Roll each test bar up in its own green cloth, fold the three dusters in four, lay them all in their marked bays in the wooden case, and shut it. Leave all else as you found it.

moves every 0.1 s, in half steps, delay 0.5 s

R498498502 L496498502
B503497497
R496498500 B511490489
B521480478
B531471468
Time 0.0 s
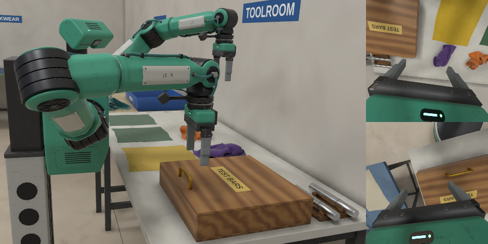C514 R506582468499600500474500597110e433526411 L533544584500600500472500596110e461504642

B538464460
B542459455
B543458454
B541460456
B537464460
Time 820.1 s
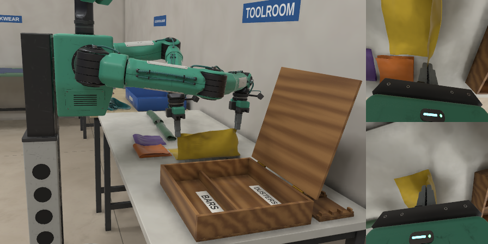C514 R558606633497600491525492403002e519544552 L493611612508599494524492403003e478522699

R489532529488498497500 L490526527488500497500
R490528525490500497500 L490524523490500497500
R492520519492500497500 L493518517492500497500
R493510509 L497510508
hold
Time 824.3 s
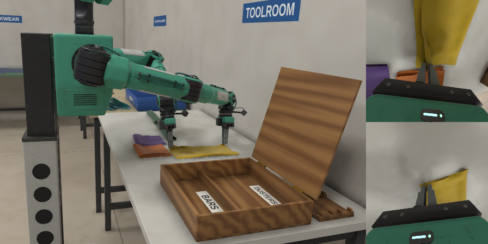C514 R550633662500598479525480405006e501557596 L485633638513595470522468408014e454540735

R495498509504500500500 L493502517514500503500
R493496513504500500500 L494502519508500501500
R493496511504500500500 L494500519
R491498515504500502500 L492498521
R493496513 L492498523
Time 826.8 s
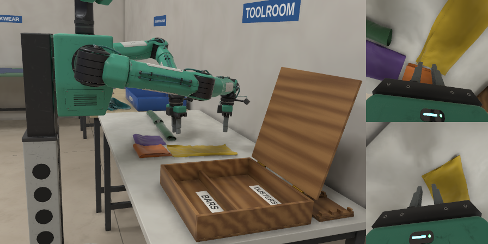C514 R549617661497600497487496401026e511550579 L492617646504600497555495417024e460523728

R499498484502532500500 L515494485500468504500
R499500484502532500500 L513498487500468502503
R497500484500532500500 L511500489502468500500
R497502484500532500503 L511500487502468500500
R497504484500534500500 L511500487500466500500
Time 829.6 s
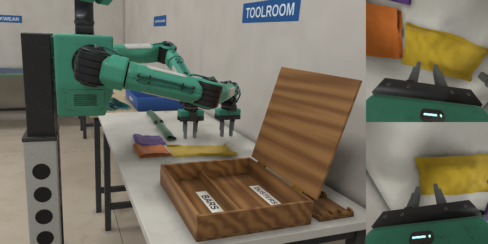C514 R549619647500600500405500469035e516553560 L507619633500600500595500531033e472527712

R498522496500506500500 L477508514500502500500
R498532496500508500500 L470512521500504500500
R500536496500510500500 L466514523500506500500
R500538496500512500500 L464518523
R498538496500510500500 L464518523500504500500
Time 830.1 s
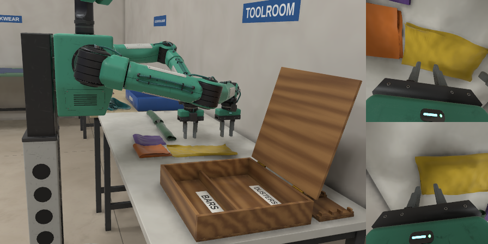C514 R549619647500600500405500469035e516554560 L507619633500600500595500531033e472527712

R500532496500508498500 L468518521500506500500
R500526496 L474520518500506500500
R498518498502502500500 L479522512500506500500
R498512498 L481526510500506500500
R498508498 L483528508500504500500
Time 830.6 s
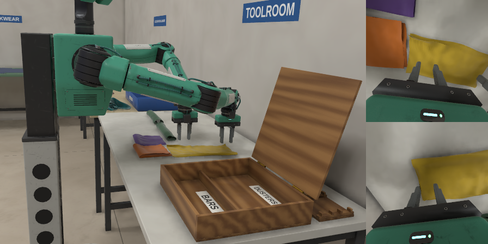C514 R549628646500600500403499477035e515559561 L499623639500600500596500528033e469529718

R498508498 L487528507500504500500e500512500
R498506498e499500510 L490524505500504500500e502510498
R498504498 L492518503500504500500
R498500498500500500497 L494508503
R498502498500500500496 L496504500
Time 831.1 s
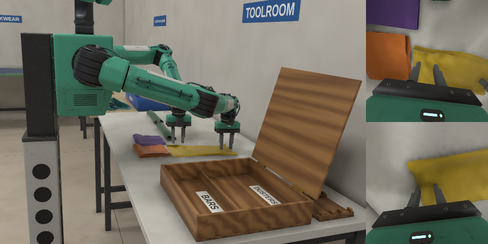C514 R549635646500600500402500481035e514562561 L493629643500600500597500522033e466532722

hold
R498500498500500500503
hold
hold
L495498509
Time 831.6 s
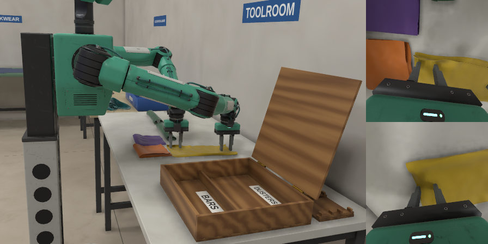C514 R549636646500600500402500481032e513562561 L490635645500600500598500519033e465535723

L494498519
L493498529
L491500533
L489500533
L491500529
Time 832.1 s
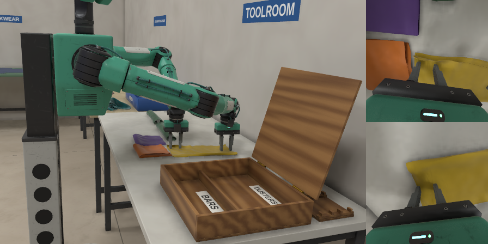C514 R549636646500600500402500481034e513562561 L490635645500600500598500519033e465535723

L492498521
L495496514
L499484506
L504470500
Re499502506 L508464497e502474498
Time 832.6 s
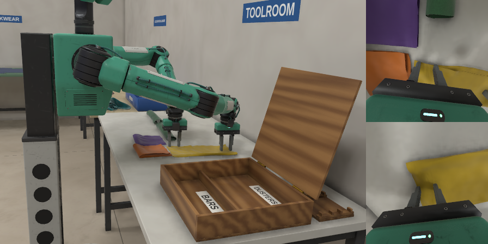C514 R549636646500600500402500481034e513562561 L488635652500600500598500519033e460534729

L512466495
L519480484
L526496474
L535506461
L544506450
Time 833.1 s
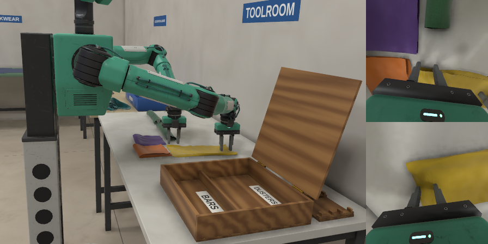C514 R549636646500600500402500481034e513562561 L488632656500600499598500519033e458532732

L545508444
L543508444
L536506453e534512449
L529504465
L514502481
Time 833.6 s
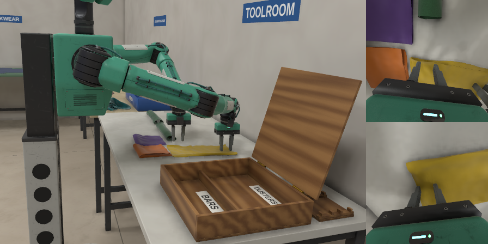C514 R549636646500600500402500481034e514562561 L494629651500600500598500519033e462530727

hold
hold
hold
L500506500
L500514500
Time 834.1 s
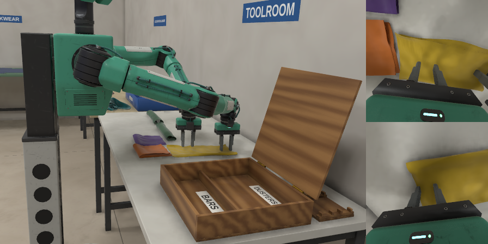C514 R549636646500600500402500481034e514562561 L505631638500600500598500519033e471533714

L498516498
L498514498
hold
hold
hold
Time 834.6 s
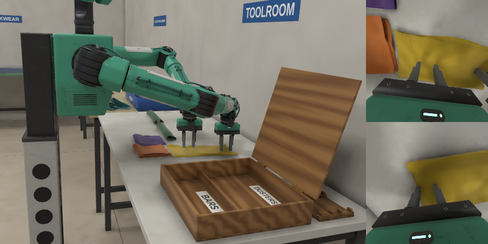C514 R549636646500600500402500481034e514562561 L506632637500600500598500519033e471534713

L498508500
L498514500
L498512498
hold
hold
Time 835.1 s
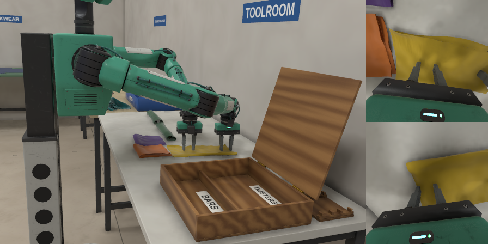C514 R549636646500600500402500481034e514562561 L506635637500600500598500519033e472536713

R500500496 L501500494
R501500492500498500500 L503500488500498500500
R505500488500496500500 L505502484500496500500
R507500485500496500500 L506502481500496500500
R507502483500496500500 L506500477500496500500
R505502484500496500500 L508500477500494500500
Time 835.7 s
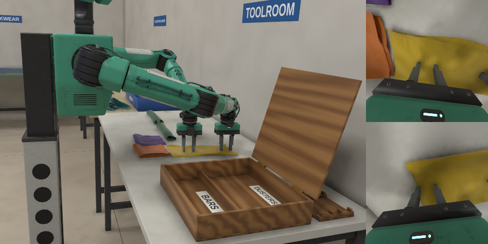C514 R549636646500600500402500481034e514562561 L506637637500600500598500519033e472537713

R504502482500494500500 L508502477500494500500
R507502483500494500500 L508500477500496500500e510502479
R507502483500496500500 L506500477500496500500e512502475
R505502486498496500500 L506502481500496498500
R503502488 L505500486500496498500
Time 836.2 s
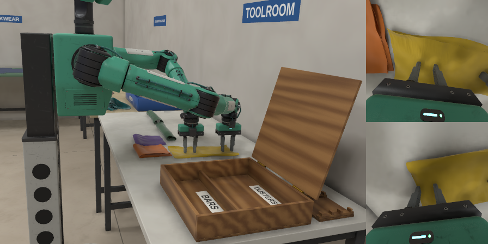C514 R550636644500600500403500478034e514562559 L507636633500600500598500522033e474538709

R501502490500498500500 L503500488
hold
R500502496
hold
hold
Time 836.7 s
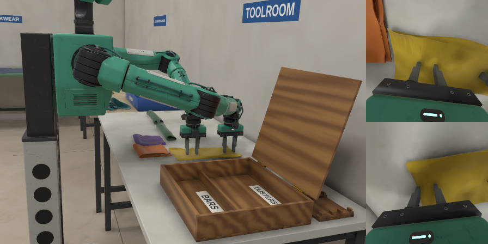C514 R552636640500600500404500473034e514562556 L510637628500600500596500526033e476539704

B500499500
B500491500
B500476500
B500460500
B500451500
B500449500
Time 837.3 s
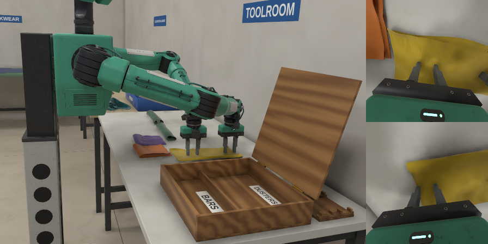C514 R553636639500600500404500473034e515562555 L510636626500600500596500527033e477539703

B500454500
B500466501
B500482500
B496496500
B487502500
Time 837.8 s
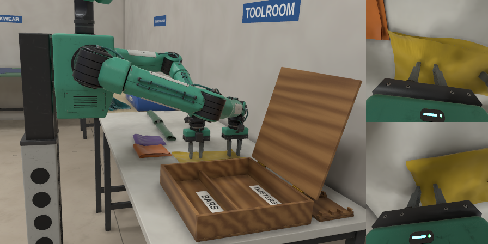C514 R557636625500600500404501473034e519562541 L514636612500600500596500527033e481539688

B474502502
B461501502
B451500503
B443501503
L498502500 B438501503
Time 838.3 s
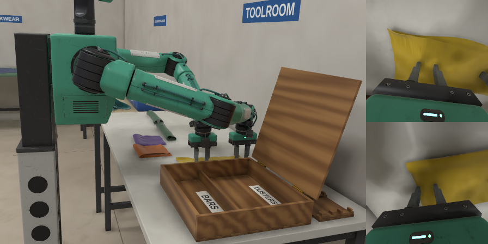C514 R561636609500600501404500473034e522562527 L518637597500600500596500527033e484539674

B435502503
B435501504
B438501504
B443501503
B451501502
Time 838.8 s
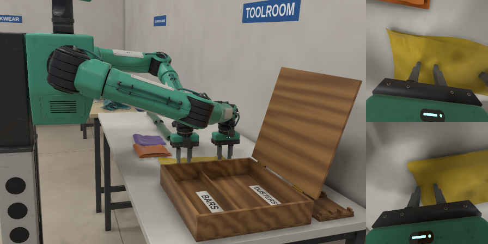C514 R540636606501600500404501472034e502562522 L497636593500600500596500528033e463539669

B460501502
B471501502
B484501501
hold
hold
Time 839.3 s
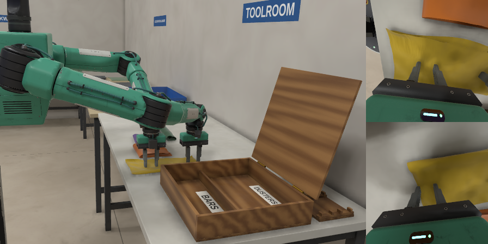C514 R506636599501600500404501471034e470562515 L464636586501600500596499529033e429539661

hold
hold
hold
R496496498 L496498498
hold
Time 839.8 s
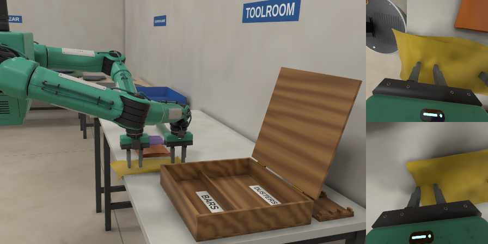C514 R493636596501600500405501470034e457562512 L451636583501600500595499530034e416539658

R498498500 L498498500
hold
hold
hold
hold
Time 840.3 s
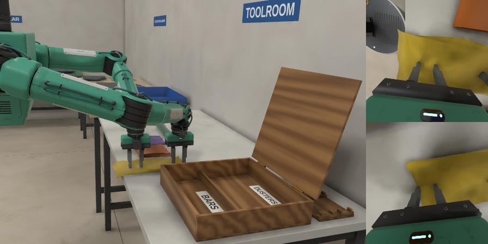C514 R494636596500600500405500470034e458562512 L452636583500600500595500530033e416539658

R492498497 L492498497
R485498493 L485498493
R479500490 L481500490
R479500488 L479500490
R481500490 L479500492
R483500493 L483500493
hold
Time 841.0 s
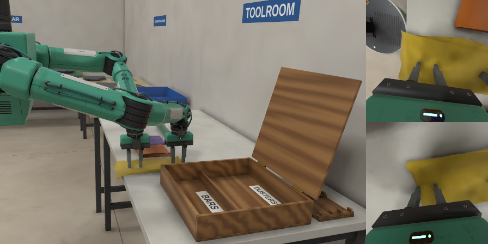C514 R493636596500600500405500470034e458562511 L451636582500600500595500530033e416539658

R496500498 L496500498
hold
hold
hold
hold
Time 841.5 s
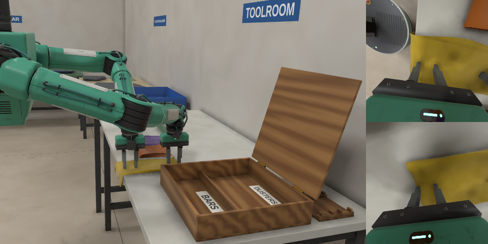C514 R489636594500600500405501470034e458562507 L446636580500600500595500530033e416539658

hold
hold
hold
hold
hold
